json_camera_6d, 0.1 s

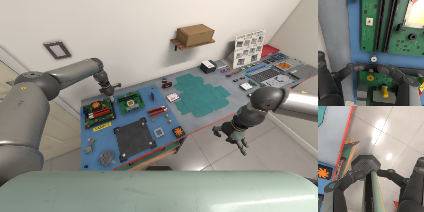R 341 174 568, 5 61 79, 80 45 -39, 23, tips 0 -21 129, 23 103 129, 0 20 131, -23 103 129. L -359 -54 838, -2 54 84, 41 77 -49, 26, tips 0 23 129, 23 -102 129, 0 -21 131, -23 -103 129. Base. Head 0 54. Camera 693, 0 -58 -81
{"right": {"position": [0.341, 0.174, 0.568], "rotation": [0.596, -0.656, 0.463, 0.802, 0.449, -0.394], "gripper": 0.023, "thumb": [0.000, -0.021, 0.129], "index": [0.023, 0.103, 0.129], "middle": [0.000, 0.020, 0.131], "ring": [-0.023, 0.103, 0.129]}, "left": {"position": [-0.359, -0.054, 0.838], "rotation": [0.911, -0.336, 0.241, 0.413, 0.768, -0.489], "gripper": 0.026, "thumb": [0.000, 0.023, 0.129], "index": [0.023, -0.102, 0.129], "middle": [0.000, -0.021, 0.131], "ring": [-0.023, -0.103, 0.129]}, "base": [0.000, 0.000, 0.000], "head": [-0.001, 0.944]}

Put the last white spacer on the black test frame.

{"right": {"position": [0.341, 0.173, 0.568], "rotation": [0.596, -0.656, 0.463, 0.802, 0.449, -0.394], "gripper": 0.024, "thumb": [0.000, -0.022, 0.129], "index": [0.023, 0.103, 0.129], "middle": [0.000, 0.020, 0.130], "ring": [-0.023, 0.103, 0.129]}, "left": {"position": [-0.356, -0.053, 0.839], "rotation": [0.911, -0.335, 0.241, 0.412, 0.769, -0.489], "gripper": 0.026, "thumb": [0.000, 0.022, 0.129], "index": [0.023, -0.102, 0.130], "middle": [0.000, -0.021, 0.131], "ring": [-0.023, -0.103, 0.130]}, "base": [0.000, 0.000, -0.001], "head": [-0.001, 0.944]}
